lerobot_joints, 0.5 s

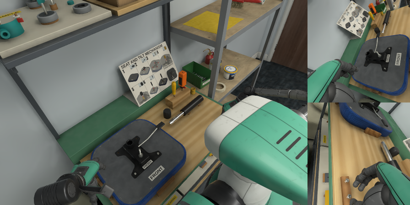R joints 74 110 -97 106 132 -51 -83, 300 -466 74, -1 0 -100, 58 81 -1, 22, tips 15 28 124, 24 65 125, 7 65 125, -10 40 66, -21 39 60. L joints 95 96 -50 116 121 -89 -16, 343 338 418, 1 0 -100, -70 71 -1, 96, tips 15 12 123, 21 -106 124, 4 -106 125, -13 -107 122, -28 -104 102. Torso joints 272. Base. Camera -8 368 1027, 55 -46 -69, -69 -72 -8
{"right_j1.pos": 74.2, "right_j2.pos": 110.4, "right_j3.pos": -96.6, "right_j4.pos": 105.8, "right_j5.pos": 132.0, "right_j6.pos": -50.7, "right_j7.pos": -83.0, "right_grip.pos": 23, "right_thumb_x.pos": 14.8, "right_thumb_y.pos": 28.1, "right_thumb_z.pos": 124.3, "right_index_x.pos": 23.6, "right_index_y.pos": 65.3, "right_index_z.pos": 125.1, "right_middle_x.pos": 6.7, "right_middle_y.pos": 64.8, "right_middle_z.pos": 125.4, "right_ring_x.pos": -10.3, "right_ring_y.pos": 40.2, "right_ring_z.pos": 65.7, "right_little_x.pos": -21.3, "right_little_y.pos": 39.3, "right_little_z.pos": 59.7, "left_j1.pos": 94.9, "left_j2.pos": 96.0, "left_j3.pos": -50.0, "left_j4.pos": 115.7, "left_j5.pos": 121.2, "left_j6.pos": -88.9, "left_j7.pos": -16.0, "left_grip.pos": 100, "left_thumb_x.pos": 15.1, "left_thumb_y.pos": 12.0, "left_thumb_z.pos": 123.1, "left_index_x.pos": 21.1, "left_index_y.pos": -105.7, "left_index_z.pos": 124.2, "left_middle_x.pos": 4.0, "left_middle_y.pos": -106.2, "left_middle_z.pos": 125.3, "left_ring_x.pos": -12.5, "left_ring_y.pos": -106.9, "left_ring_z.pos": 121.5, "left_little_x.pos": -28.1, "left_little_y.pos": -104.4, "left_little_z.pos": 102.2, "t1.pos": 272.5, "forward.pos": 0.0, "left.pos": 0.0, "turn_left.pos": 0.0}

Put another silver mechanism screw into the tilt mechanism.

{"right_j1.pos": 74.3, "right_j2.pos": 110.1, "right_j3.pos": -97.2, "right_j4.pos": 104.9, "right_j5.pos": 132.5, "right_j6.pos": -50.8, "right_j7.pos": -84.1, "right_grip.pos": 23, "right_thumb_x.pos": 14.9, "right_thumb_y.pos": 27.9, "right_thumb_z.pos": 124.3, "right_index_x.pos": 23.6, "right_index_y.pos": 65.3, "right_index_z.pos": 125.1, "right_middle_x.pos": 6.7, "right_middle_y.pos": 64.9, "right_middle_z.pos": 125.3, "right_ring_x.pos": -10.3, "right_ring_y.pos": 40.1, "right_ring_z.pos": 65.8, "right_little_x.pos": -21.0, "right_little_y.pos": 39.4, "right_little_z.pos": 59.7, "left_j1.pos": 94.9, "left_j2.pos": 96.0, "left_j3.pos": -50.0, "left_j4.pos": 115.7, "left_j5.pos": 121.2, "left_j6.pos": -89.0, "left_j7.pos": -16.0, "left_grip.pos": 100, "left_thumb_x.pos": 15.1, "left_thumb_y.pos": 12.0, "left_thumb_z.pos": 123.1, "left_index_x.pos": 21.1, "left_index_y.pos": -105.7, "left_index_z.pos": 124.2, "left_middle_x.pos": 4.0, "left_middle_y.pos": -106.2, "left_middle_z.pos": 125.3, "left_ring_x.pos": -12.5, "left_ring_y.pos": -106.9, "left_ring_z.pos": 121.5, "left_little_x.pos": -28.1, "left_little_y.pos": -104.4, "left_little_z.pos": 102.2, "t1.pos": 272.5, "forward.pos": 0.1, "left.pos": 0.1, "turn_left.pos": 0.0}
